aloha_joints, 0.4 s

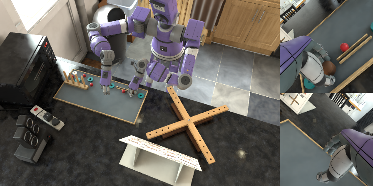R joints 109 61 -79 111 67 -70 42, 538 -221 133, -1 0 -100, 98 18 0, 55, tips 15 12 124, 24 82 126, 6 82 126, -10 40 66. L joints 87 11 -81 112 31 -99 81, 433 -93 24, 0 0 -100, -99 16 0, 39, tips 15 -20 125, 23 -74 125, 6 -74 126, -10 -40 66. Torso joints 461. Base. Camera 1282 260 1345, -53 -19 -82, -35 94 1
[1.527, 0.188, -1.411, 1.958, 0.539, -1.723, 1.410, 0.41, 0.015, -0.020, 0.125, 0.023, -0.074, 0.125, 0.006, -0.074, 0.126, -0.010, -0.040, 0.066, 1.898, 1.065, -1.378, 1.929, 1.177, -1.214, 0.734, 0.57, 0.015, 0.012, 0.124, 0.024, 0.082, 0.126, 0.006, 0.082, 0.126, -0.010, 0.040, 0.066, 0.461, 0.000, 0.000, 0.000]

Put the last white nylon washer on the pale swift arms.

[1.527, 0.188, -1.411, 1.958, 0.540, -1.724, 1.410, 0.27, 0.015, -0.027, 0.125, 0.023, -0.067, 0.125, 0.006, -0.066, 0.125, -0.010, -0.040, 0.066, 1.898, 1.065, -1.378, 1.929, 1.177, -1.214, 0.734, 0.57, 0.015, 0.011, 0.124, 0.024, 0.082, 0.126, 0.006, 0.082, 0.126, -0.010, 0.040, 0.066, 0.461, 0.000, 0.000, 0.000]
